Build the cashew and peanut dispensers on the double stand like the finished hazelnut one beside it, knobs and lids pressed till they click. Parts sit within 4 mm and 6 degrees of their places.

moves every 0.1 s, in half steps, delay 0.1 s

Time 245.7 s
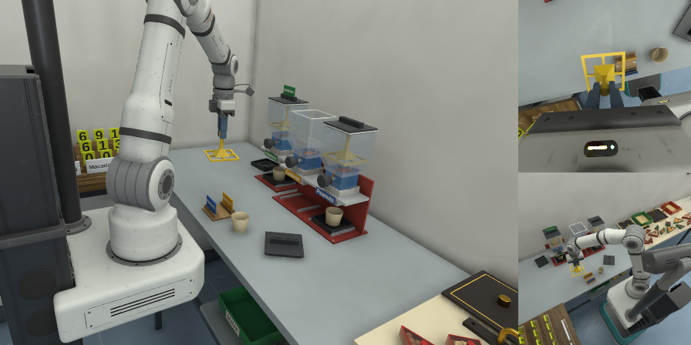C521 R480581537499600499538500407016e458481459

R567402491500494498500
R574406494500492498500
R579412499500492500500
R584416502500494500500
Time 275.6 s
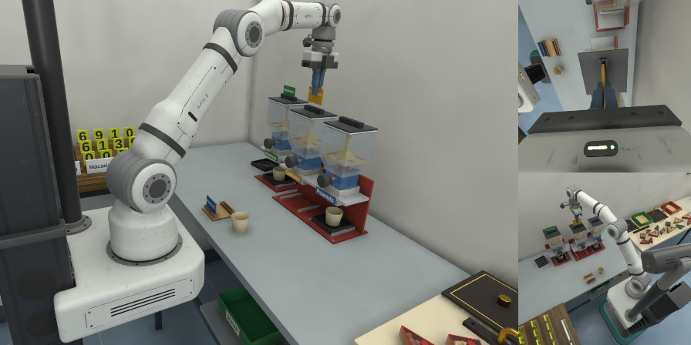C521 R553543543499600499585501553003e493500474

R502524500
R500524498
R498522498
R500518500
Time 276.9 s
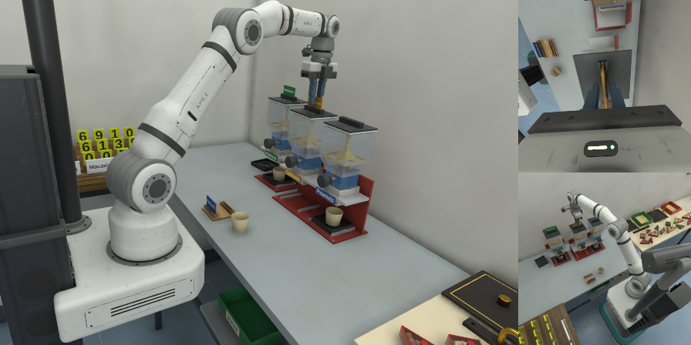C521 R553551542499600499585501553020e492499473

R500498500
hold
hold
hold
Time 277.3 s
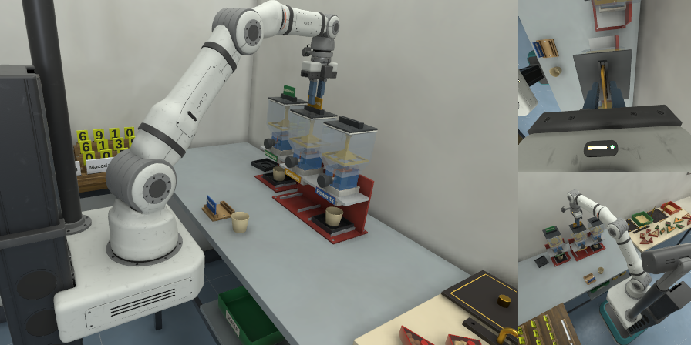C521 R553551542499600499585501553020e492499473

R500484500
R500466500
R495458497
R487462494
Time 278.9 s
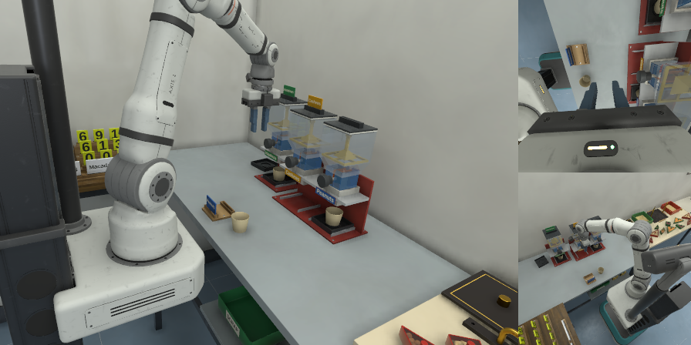C521 R506575524500600499585500553028e465479451

R422580469
R424584470
R428586470
R432586469
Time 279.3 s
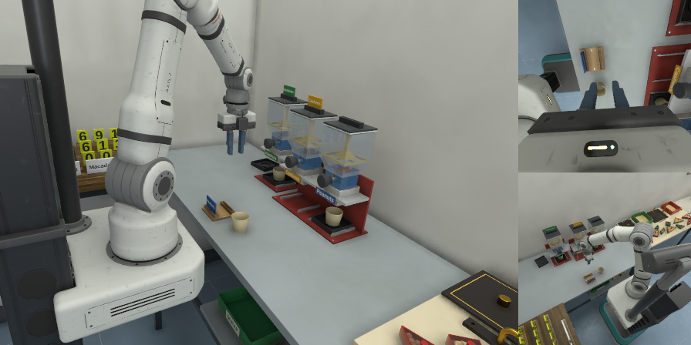C521 R489593517500600499585500553028e461478449

R436588472
R445588477
R461578482
R476564488
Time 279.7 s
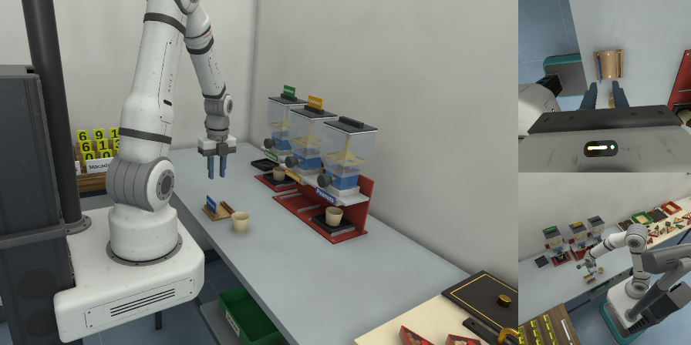C521 R476612511500600499585500553028e459480455

R489544494
R496528499
hold
R500502500
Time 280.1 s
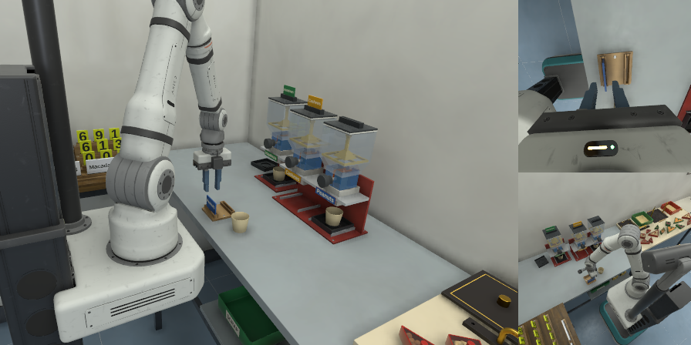C521 R474621510500600499585501553028e461483463

hold
R500500500
R500502500
R500510500
R500522500
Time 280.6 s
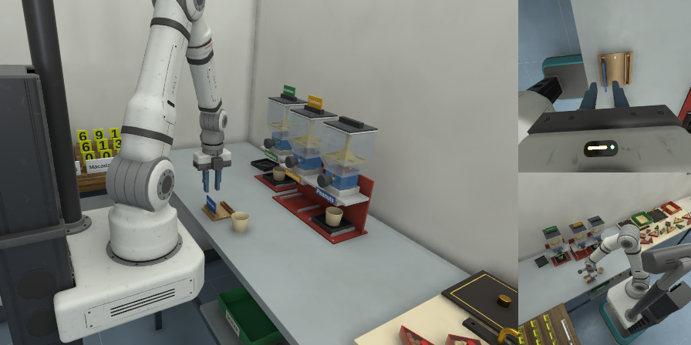C521 R474621510500600499585501553028e461483464

R500536500
R500546500
R500544500
R500538500
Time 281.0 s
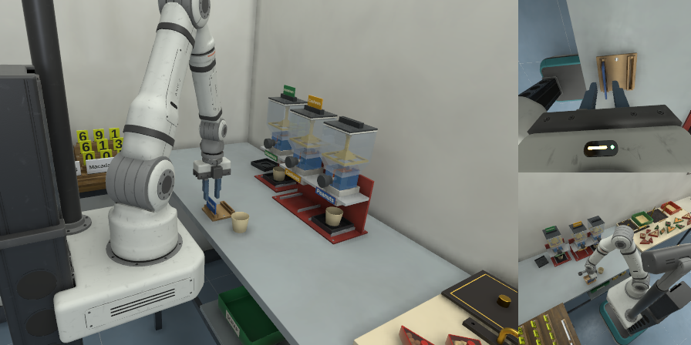C521 R474629510500600499585501553028e463487470

R500526500
R500516500
R500506500
hold
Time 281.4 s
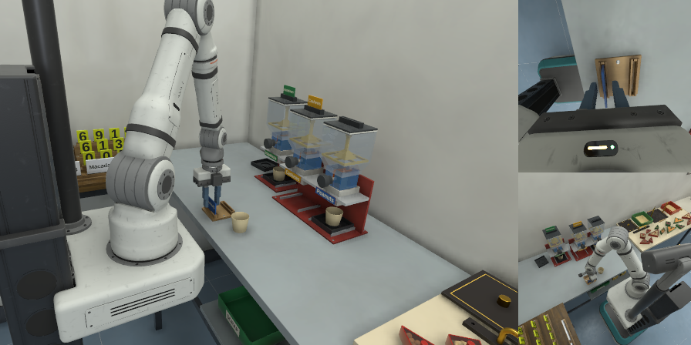C521 R474634510500600499585501553028e464490476

R500500498500500500472
hold
R500500500
hold
hold
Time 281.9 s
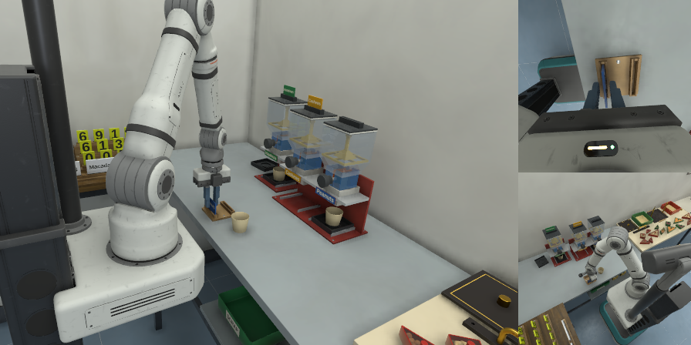C521 R474635510500600499585501553014e464490476

hold
hold
hold
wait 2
R500480500
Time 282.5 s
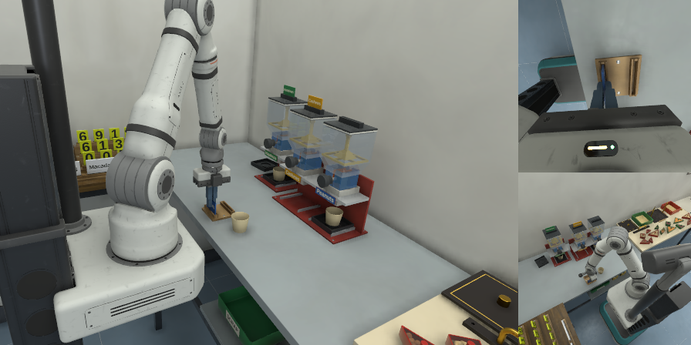C521 R474635510500600499585501553003e464490476

R502458500
R515432493
R531412491
R549398488
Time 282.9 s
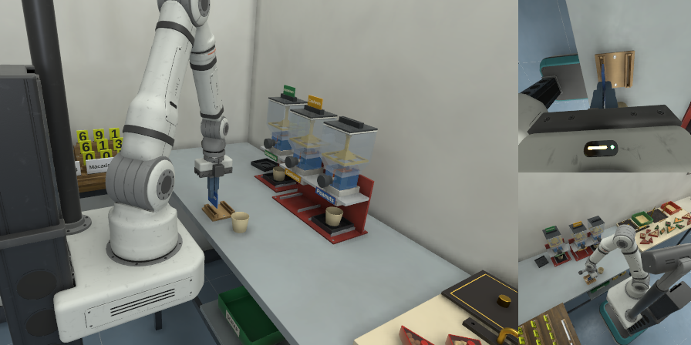C521 R476624509500600499585501553003e463486468

R560394486
R570396484
R575398487
R579402489
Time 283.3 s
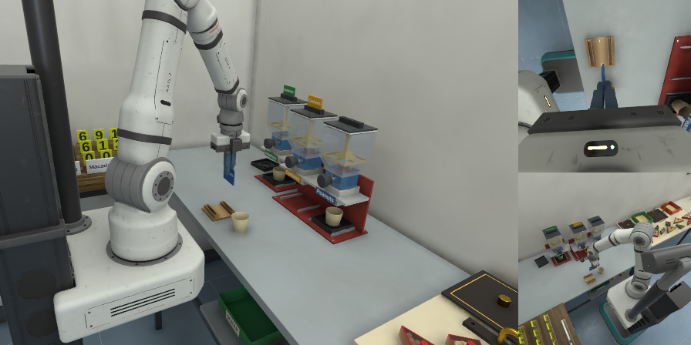C521 R490601507499600500585501553003e461478449

R583406490
R588408491
R590412493
R592416495
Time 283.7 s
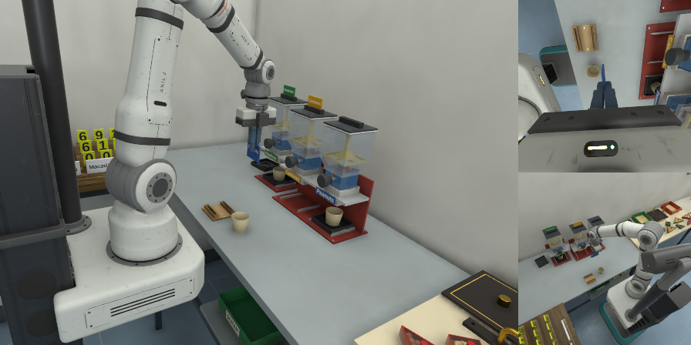C521 R508580505499600500585501553003e461476440

R597420498
R601422499
R602424501
R604428501
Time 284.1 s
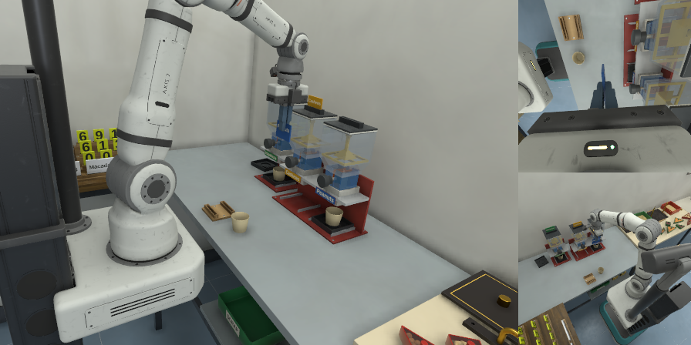C521 R529563504499600500585501553003e466477441

R606432502
R610438506
R611442508
R607448508
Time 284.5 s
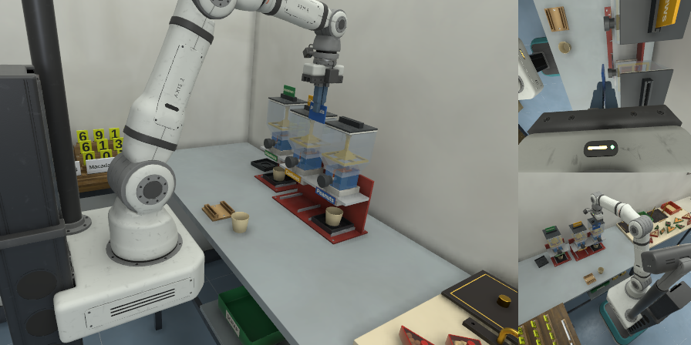C521 R553548505499600500585501553003e478482447

R599458508
R580478507
R560498506
R533512505
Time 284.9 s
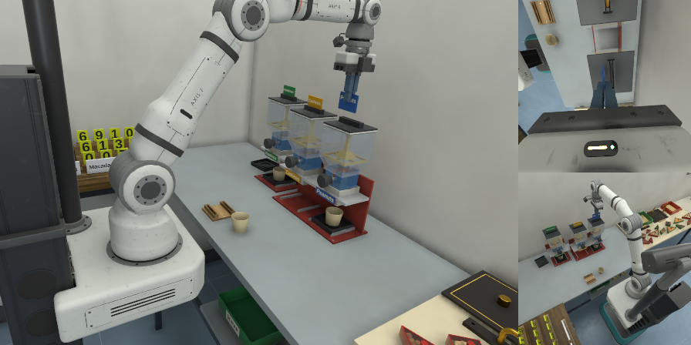C521 R572540506499600500585501553003e495491454

R512518502
R500512500
hold
hold
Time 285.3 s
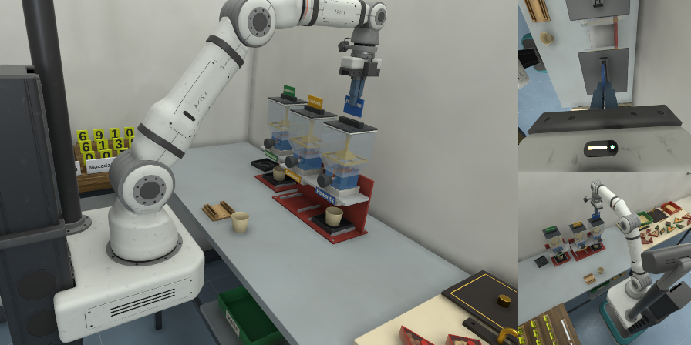C521 R575543507499600500585501553003e498494456

R500508502
R501516504
R501520504500498500500
R500520502
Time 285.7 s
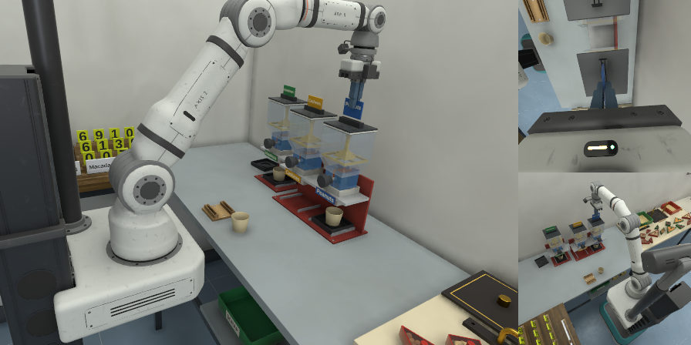C521 R575546507499600500585501553003e498494456

R500520500
R498518500
R500516500
R500512500
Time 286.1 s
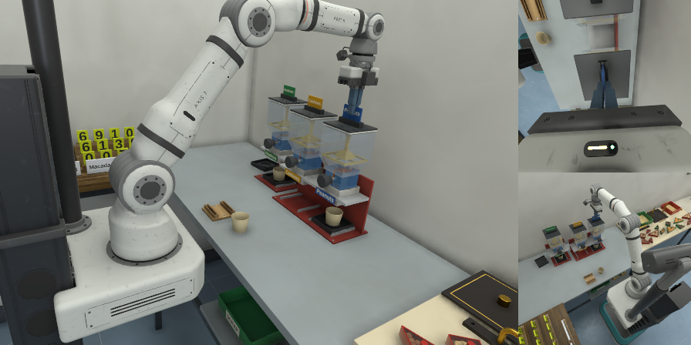C521 R575550507499600500584501554003e498493456

hold
hold
R500502500500500500517
hold
hold
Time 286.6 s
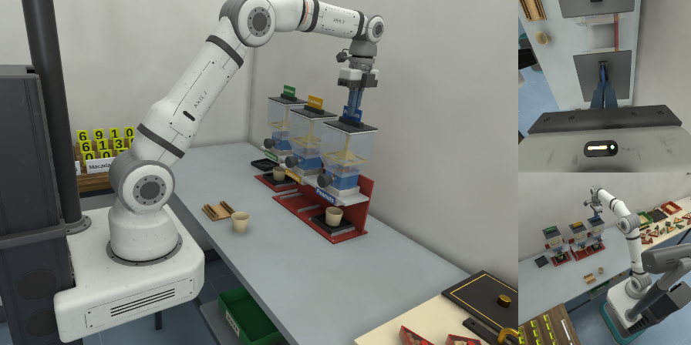C521 R575551507499600500584501554003e498493456

hold
hold
hold
hold
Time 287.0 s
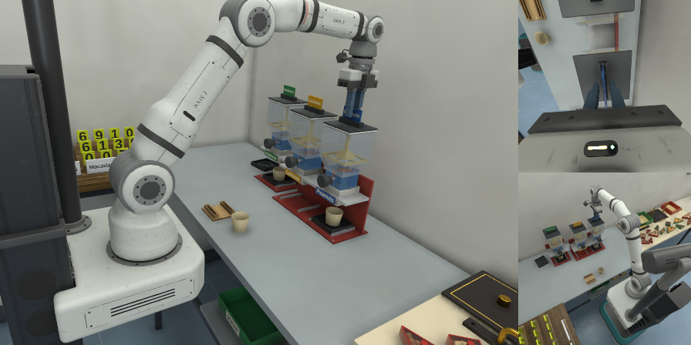C521 R575551507499600500584501554020e498493456

hold
hold
hold
R498482500
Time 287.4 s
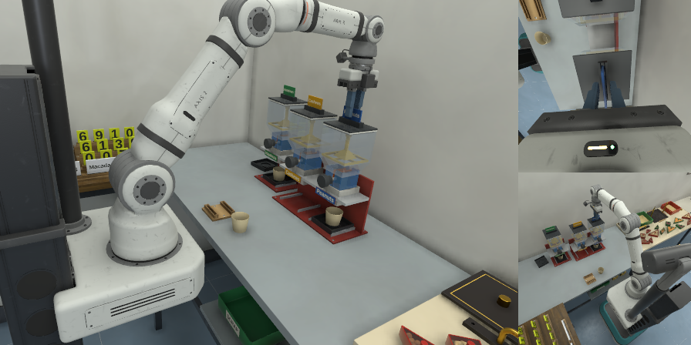C521 R575551507499600500584501554020e498493456

R498464498
R497446492
R495442481
R484460452500506500500
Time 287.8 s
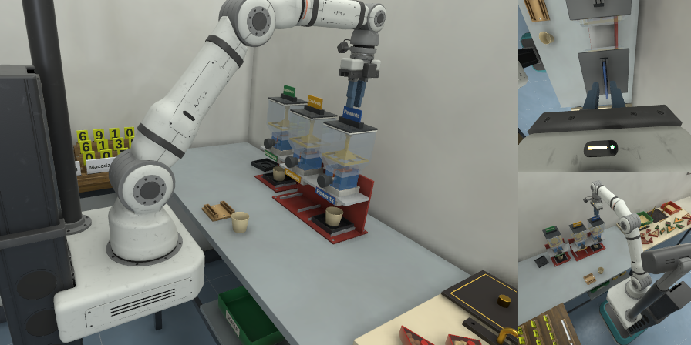C521 R575542506499600500584501554020e498493456

R473484423500514500500
R466504404500520500500
R463516401500522500500
R467524414500520500500
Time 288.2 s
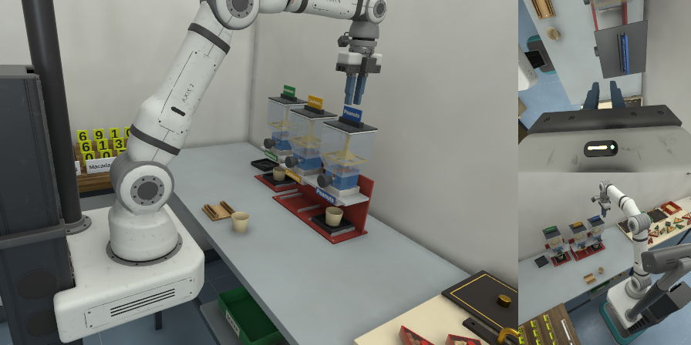C521 R569540489500600500590500544020e490486446

R475524433500514500500
R482518456498508500500
R489512473
R496506489
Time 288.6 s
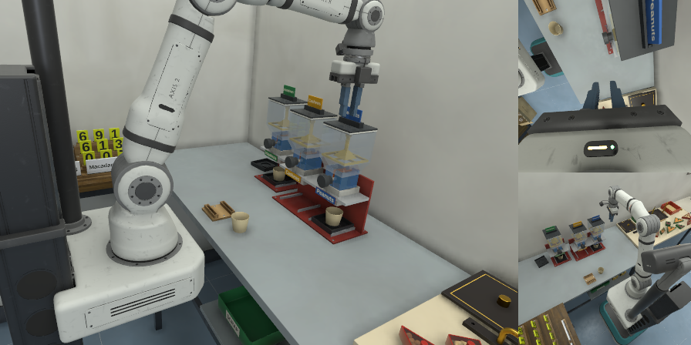C521 R564545476500600500594500535020e480480438

R499502496500500500500
hold
R500498500
hold
hold
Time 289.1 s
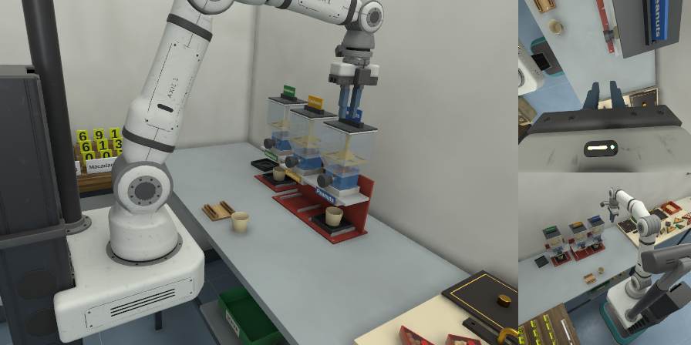C521 R563545475500600500594500535020e479480437

B500500502
B500500506
B500500514
B500500524
R498500502 B500500534
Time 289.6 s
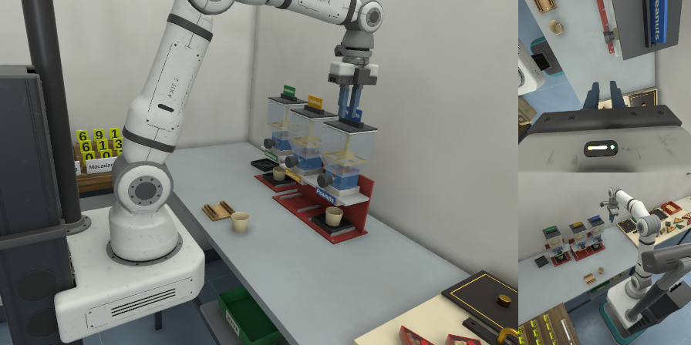C521 R563545477500600500593500536020e479480437

B500501544
R498500502 B500501553
B500502561
B500502569
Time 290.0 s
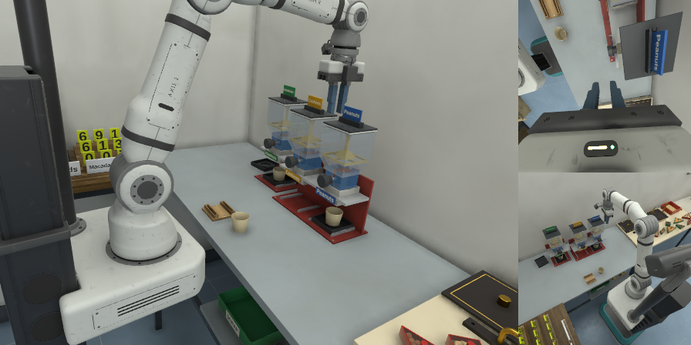C521 R557545488500600500590500544020e478480440

B501503577
B501504585
R498500502 B501505592
B501506598
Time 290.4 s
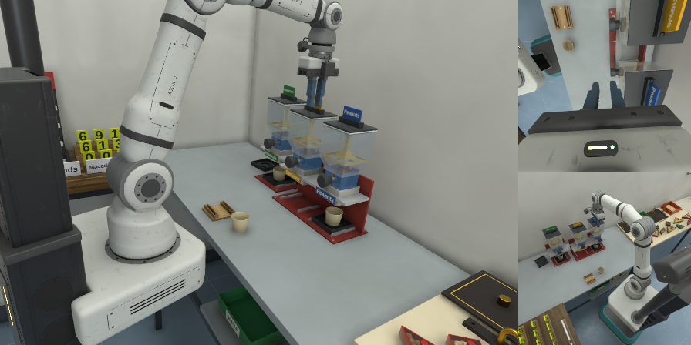C521 R544545506500600500581500559020e474480446

B501508601
B501510602
B501511605
R500498498 B502513609
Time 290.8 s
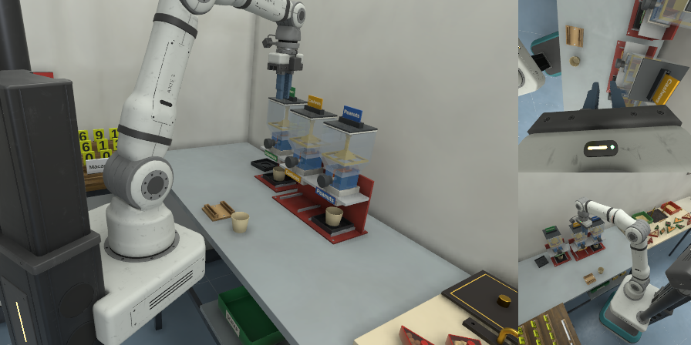C521 R522545527500600500566501575020e467480452

B504516609
B503515612
B503516614
B506521606
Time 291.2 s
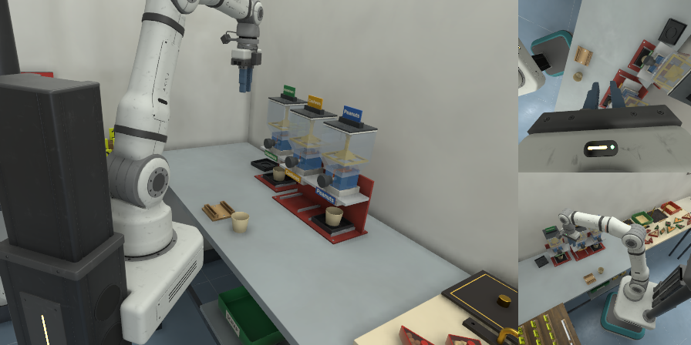C521 R491545544500600500543500590020e458480458

B505520600
B502518598
B505524589
B504525578
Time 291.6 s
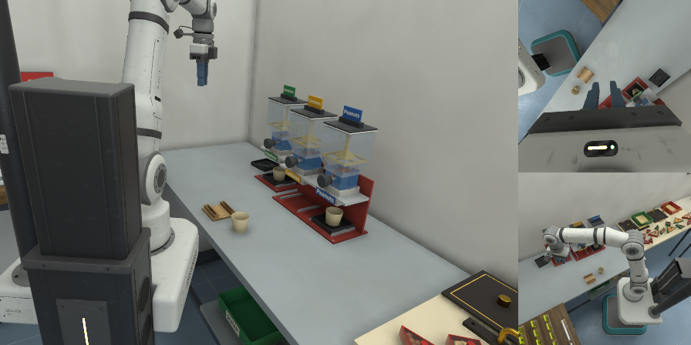C521 R454544554499600500516500599020e446480463

R502504502 B500521576
B500525575
B500528568
B497526570
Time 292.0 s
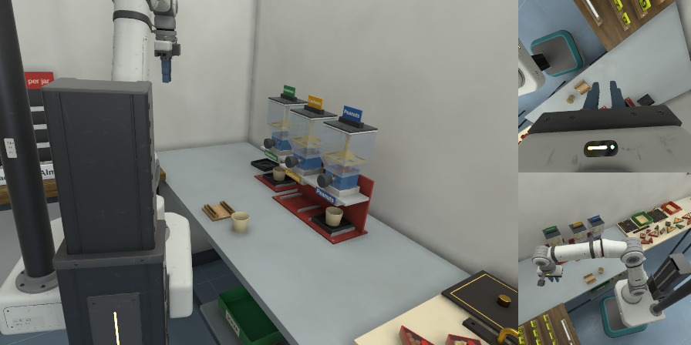C521 R425545557500600500497500600020e436480465

B499529570
B500532557
B497530549
B497531544
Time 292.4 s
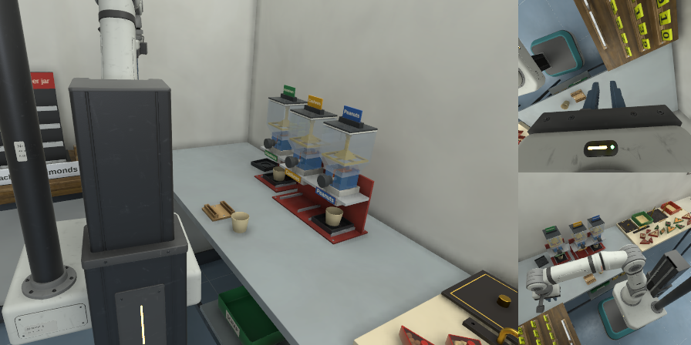C521 R400546554500600499478501598020e428480465

R502498500 B497534536
B496534531
B496534525
B496535518
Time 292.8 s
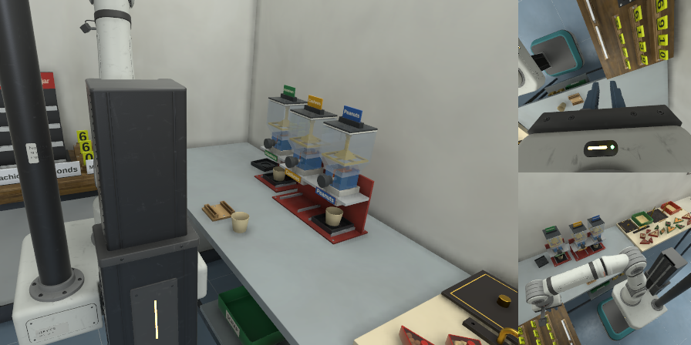C521 R390545550500600500470500595020e424480465

R496502501 B497535511
B501535509
R502498500 B510536503
B521535493
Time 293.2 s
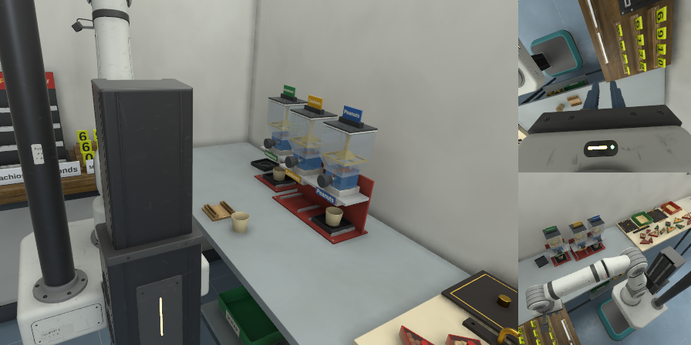C521 R384545548500600500466500594020e422480464

B530534485
R503502504 B536533483
B541532482
R500500500 B544532482
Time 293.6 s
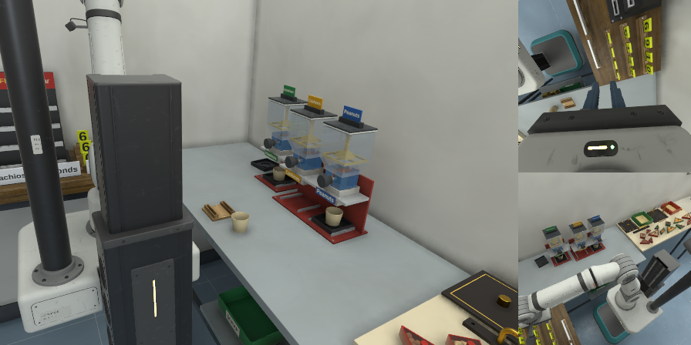C521 R374545560500600500465500594020e414480474

B545531482
B542531482
B537530482
B531530481
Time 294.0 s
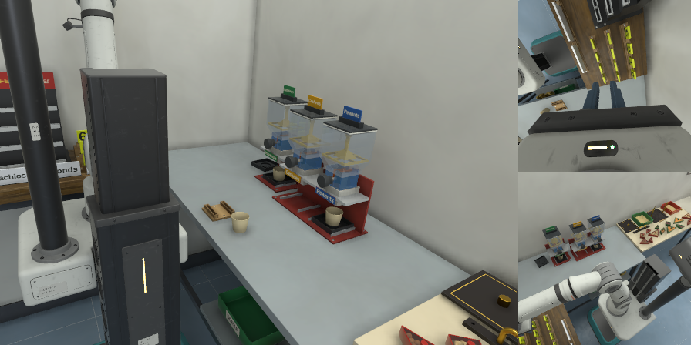C521 R364546576500600499464501593020e404480490

B523530481
B513530481
B504530484
B501530492
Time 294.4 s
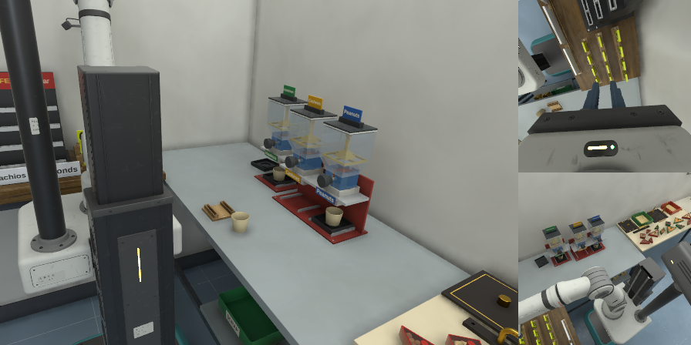C521 R360546583500600499465501594020e399480499

B500529507
B500529511
hold
R502498498
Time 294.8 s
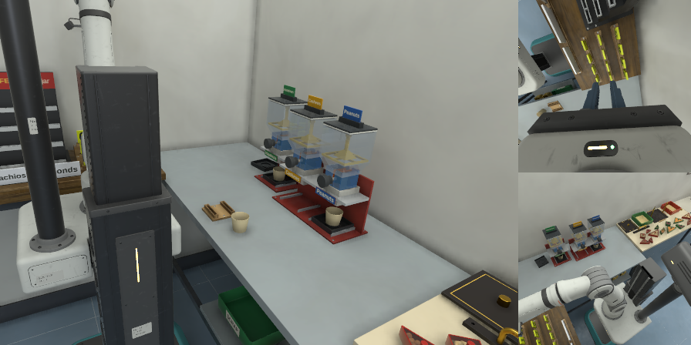C521 R361545583500600500466501594020e399480499

hold
hold
hold
hold
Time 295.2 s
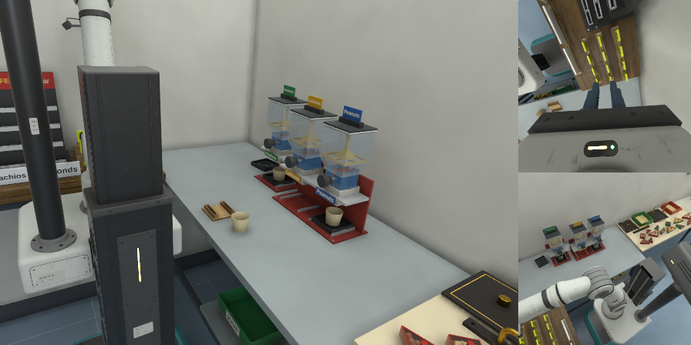C521 R360545583500600500465500594020e399480499

hold
R515508491500502500500 B500500500
R532516483500506500540
R555524468500516502540
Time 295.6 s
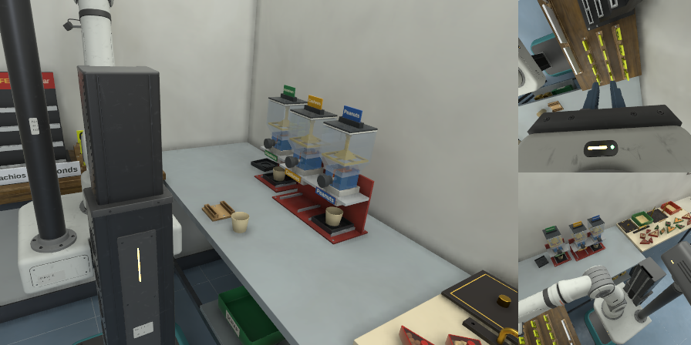C521 R362547581500600500466500594020e399480498

R575534461498530502540
R584540455499548504540
R586540457499564504537
R580536460501572504500
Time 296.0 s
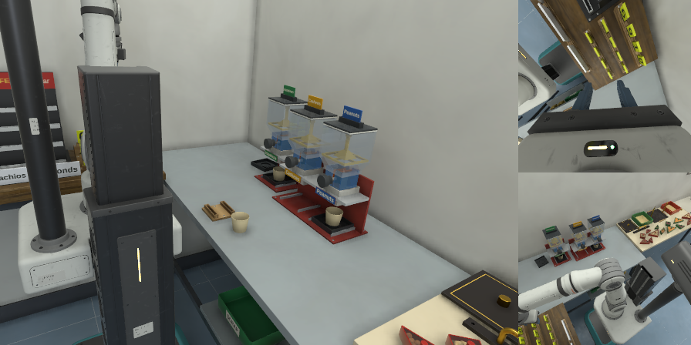C521 R378554573497600500493500600050e406476488

R571534464501576504500
R565532465501576504500
R565532467501574504500
R567530466503574504500
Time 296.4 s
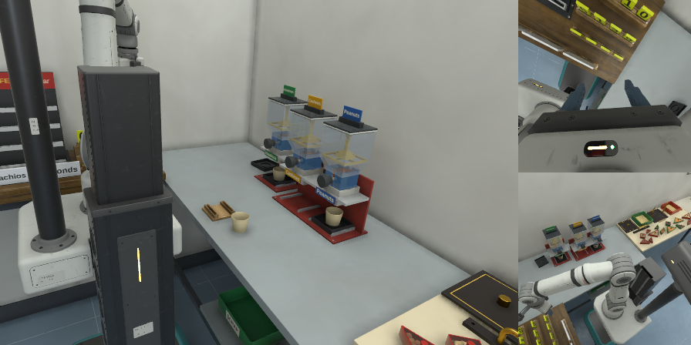C521 R393562565494600503548500588074e411475478

R565530467505574503500
R565530465505574503500
R567530464504574501500
R567532464504574501500
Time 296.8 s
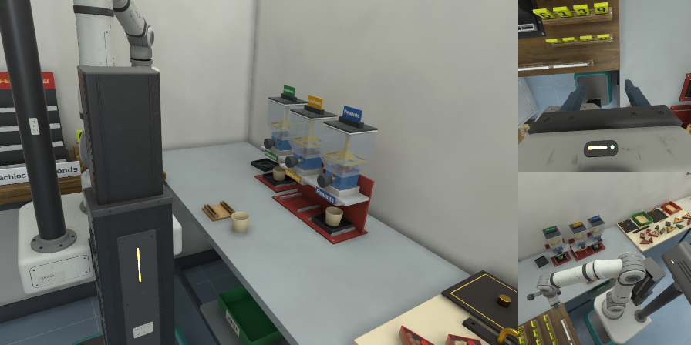C521 R408569557495599509588500548074e413474468

R567532464504574501500
R567530464504574501500
R567530462504574499500
R566530460504574497500
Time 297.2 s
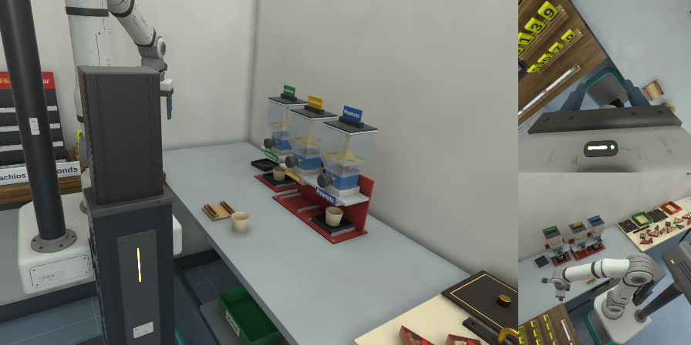C521 R422576549500599514600501494074e412475461

R568530460504574497500
R568530460506576497500
R566532458504576497500
R566532456503574495500
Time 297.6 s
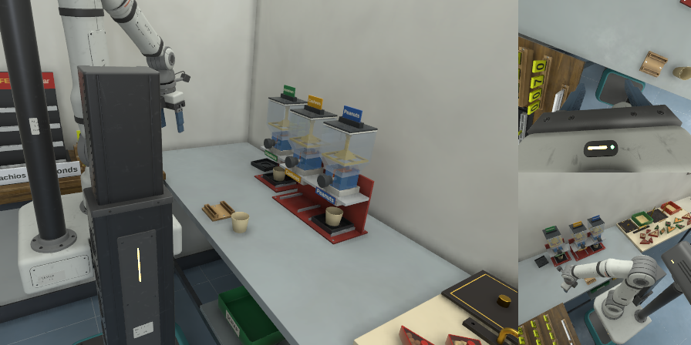C521 R437582541510599514581501441074e410475457

R566530456503574493500
R566530456503574493500
R565530454501574496500
R565530454501576496500
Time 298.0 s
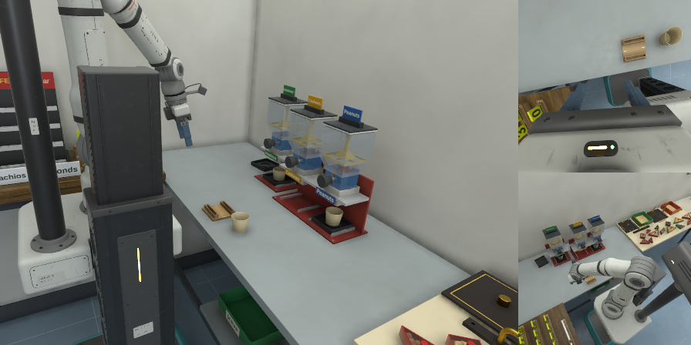C521 R451589531520598508537500407074e409475459

R563530451499576494500
R563532451499574492500
R563532451499574492500
R561530451497574494500
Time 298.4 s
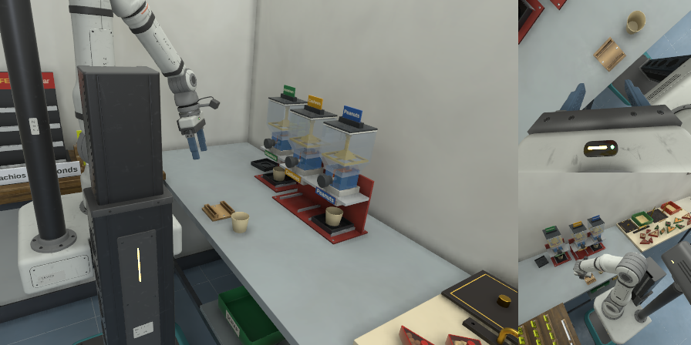C521 R464596520525597495481500402074e412474467

R561530451497576494500
R559532452495576495500
R558534450495574495500
R560534447495574495500
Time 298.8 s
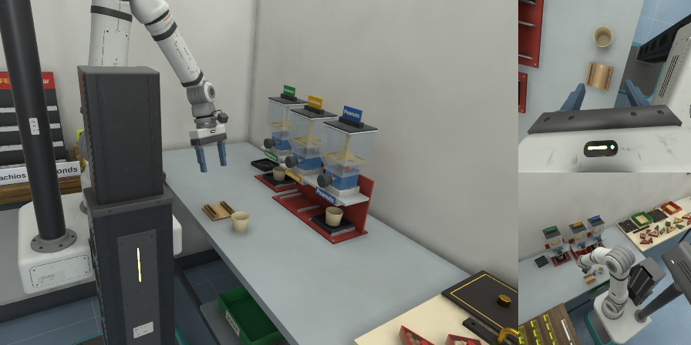C521 R477603510520596479431499428074e422475478

R562538445495574497500
R567544442496566499500
R569550440494556499500
R560552447496538499500
